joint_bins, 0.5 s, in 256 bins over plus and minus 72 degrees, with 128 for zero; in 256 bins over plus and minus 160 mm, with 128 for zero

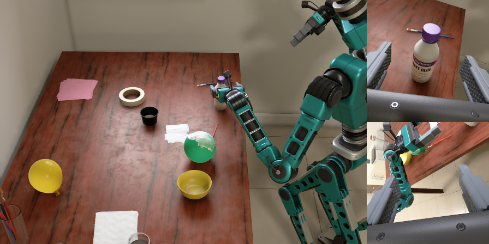R joints 45 31 -19 130 -93 84 49, 367 -41 1060, 18 86 -48, 49 -50 -71, 80. L joints -2 29 11 124 -118 58 -24, 481 242 905, 79 -51 -35, -55 -84 0, 94. Torso joints 129. Camera -654 1471 2075, 58 -52 -63, -67 -74 -2

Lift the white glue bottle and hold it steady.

141 123 117 121 124 136 153 204 130 120 116 113 123 115 115 231 128
